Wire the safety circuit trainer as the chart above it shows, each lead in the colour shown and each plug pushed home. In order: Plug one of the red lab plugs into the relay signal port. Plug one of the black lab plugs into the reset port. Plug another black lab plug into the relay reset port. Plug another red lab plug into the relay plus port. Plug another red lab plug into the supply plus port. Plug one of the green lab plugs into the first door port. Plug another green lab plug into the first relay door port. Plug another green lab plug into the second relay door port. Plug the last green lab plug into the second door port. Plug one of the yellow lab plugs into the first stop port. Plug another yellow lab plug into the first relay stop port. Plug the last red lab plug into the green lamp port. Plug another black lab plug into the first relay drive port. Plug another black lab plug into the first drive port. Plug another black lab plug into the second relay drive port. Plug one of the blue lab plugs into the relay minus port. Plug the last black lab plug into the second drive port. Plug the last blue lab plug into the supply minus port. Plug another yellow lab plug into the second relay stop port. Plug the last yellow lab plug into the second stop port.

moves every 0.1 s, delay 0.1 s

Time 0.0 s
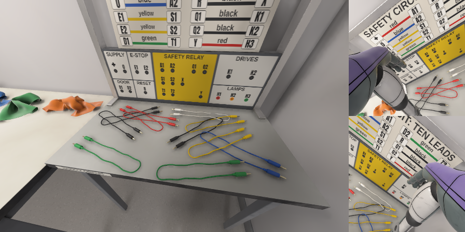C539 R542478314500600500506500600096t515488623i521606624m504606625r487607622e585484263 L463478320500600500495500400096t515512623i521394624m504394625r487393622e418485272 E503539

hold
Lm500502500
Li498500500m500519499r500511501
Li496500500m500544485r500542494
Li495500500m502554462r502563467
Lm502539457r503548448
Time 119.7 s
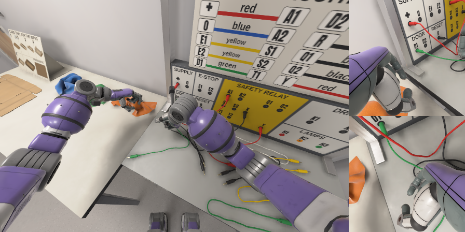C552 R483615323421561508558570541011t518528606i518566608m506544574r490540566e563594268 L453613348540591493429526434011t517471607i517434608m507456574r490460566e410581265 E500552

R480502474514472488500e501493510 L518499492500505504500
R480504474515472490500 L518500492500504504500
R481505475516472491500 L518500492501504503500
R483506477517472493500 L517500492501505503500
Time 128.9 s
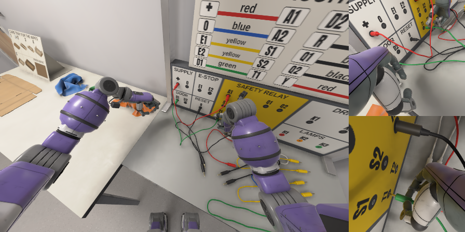C552 R555624337460564565564571470000t517536606i519557609m506545563r490543556e574601245 L472613339523597489414514451011t517471607i517434608m507456574r490460566e413582267 E500552

hold
Rt503513493i503486490m500500499
R501500501t503508496i502490494r500501499
R502500503
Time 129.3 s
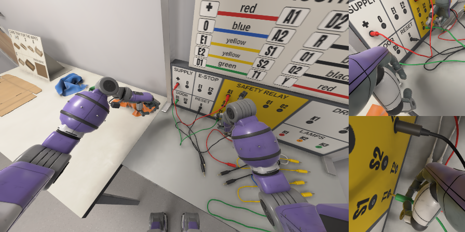C552 R555624337460564565564571470000t518536606i519557609m506545562r490543555e574601246 L472613339523597489414515451011t517471607i517434608m507456574r490460566e413582267 E500552

R503500504
R503500505r500499501
R504500506t502511495i501488492m500500501
R503500507t503513494i502486491
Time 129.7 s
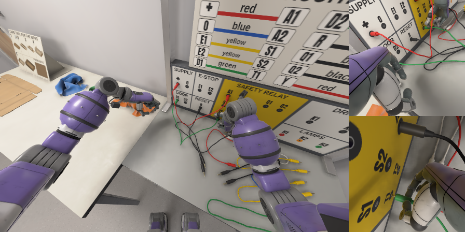C552 R556624338459564565564571470001t518535606i522557609m506545562r490543556e575601247 L472613339523597489414515451011t517471607i517434608m507456574r490460566e413582267 E500552

R503499507t502515492i500483488
R504498508t503517490i499482486
R504499508t505519489i504481486
R504499508t505520488
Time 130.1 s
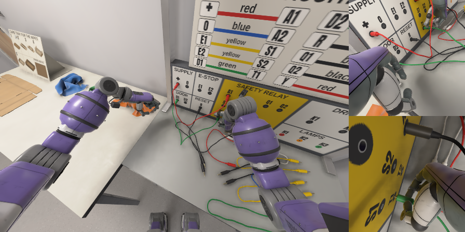C552 R557624340459564565564571470000t516536606i518557608m506545563r490543556e575600248 L472613339523597489414515451011t517471607i517434608m507456574r490460566e414582268 E500552

R504499508t506520488
hold
hold
Rt506519489
R501500501t503509496i502490495
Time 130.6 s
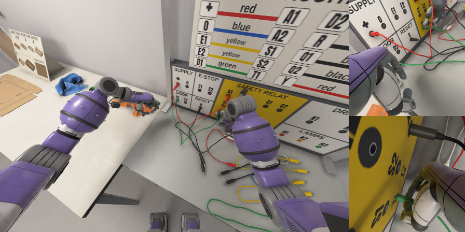C552 R557624341459564565564571470000t516536606i518557608m506545563r490543556e575600249 L472613339523597489414515451011t517471607i517434608m507456574r490460566e414582268 E500552

R500498497500500500500t500499500i500499500 L500500500
R501492486i500501500 L499499498
R504484472500499500500t500498500i500502500 L498499495499499499500
R511475459501493502500t500498499i500502499e523499470 L495497487497497499500
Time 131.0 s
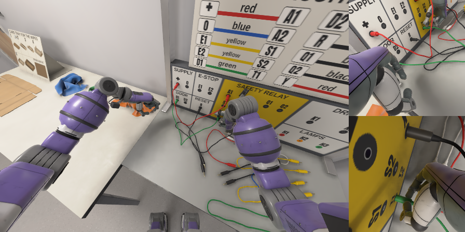C552 R557621336459564565564571470002t516534606i518558609m506545563r490543556e576601244 L472613338523597489414515451011t517471607i517434608m507456574r490460566e412583266 E500552

R519472453501485503500t500493501i499508499m500499505r500498504 L492495481496495500500
R524473455501476504500t500495501m500499506r500497506 L491494478495495500500
R525476462501470504500t501497501m500500506r500498507 L491494478495495499500
R527477465501467502500m500500506r500500506e550467466 L490495477495495499500
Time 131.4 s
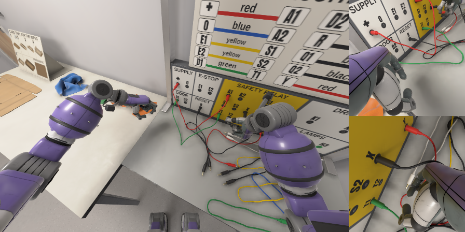C552 R565610317441561553566574488011t516528607i517565608m506544568r490540561e591596228 L469611330524596485418512444011t517471607i517434608m507456574r490460566e406583259 E500552

R528477467501467499500m500499505r500500504e548462470 L490495477495495499500
R529477470501467497500 L490494476495496499500
R530478471502467495500 L489494475495496499500
R531479472504468493500m500500501 L488494475495496499500
